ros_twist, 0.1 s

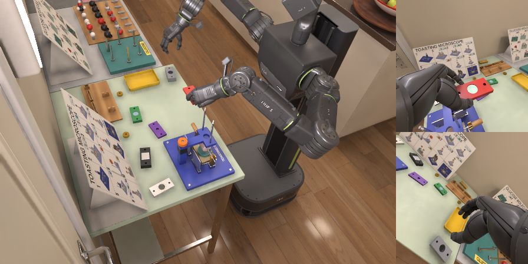R 474 -278 199, 0 0 -100, 100 5 0, 40, tips 12 12 104, 20 66 105, 5 66 105, -8 34 55, -18 33 50. L 543 93 272, 1 -56 -83, -100 0 -1, 22, tips 13 -15 104, 13 -62 105, 5 -38 53, -9 -36 47, -18 -35 43. Base. Camera 926 807 1046, -32 -56 -76, -90 43 6

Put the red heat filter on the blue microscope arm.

right_twist: {linear: {x: 0.000, y: 0.000, z: 0.000}, angular: {x: 0.00, y: 0.00, z: 0.00}}
right_gripper: {position: 0.041}
right_thumb: {thumb_x: 0.000, thumb_y: 0.000, thumb_z: 0.000}
right_index: {index_x: 0.000, index_y: 0.000, index_z: 0.000}
right_middle: {middle_x: 0.000, middle_y: 0.000, middle_z: 0.000}
right_ring: {ring_x: 0.000, ring_y: 0.000, ring_z: 0.000}
right_little: {little_x: 0.000, little_y: 0.000, little_z: 0.000}
left_twist: {linear: {x: -0.043, y: 0.179, z: 0.016}, angular: {x: 0.00, y: 0.00, z: 0.00}}
left_gripper: {position: 0.007}
left_thumb: {thumb_x: 0.000, thumb_y: 0.000, thumb_z: 0.000}
left_index: {index_x: 0.000, index_y: 0.000, index_z: 0.000}
left_middle: {middle_x: 0.000, middle_y: 0.000, middle_z: 0.000}
left_ring: {ring_x: 0.000, ring_y: 0.000, ring_z: 0.000}
left_little: {little_x: 0.000, little_y: 0.000, little_z: 0.000}
cmd_vel: {linear: {x: 0.000, y: 0.000}, angular: {z: 0.00}}
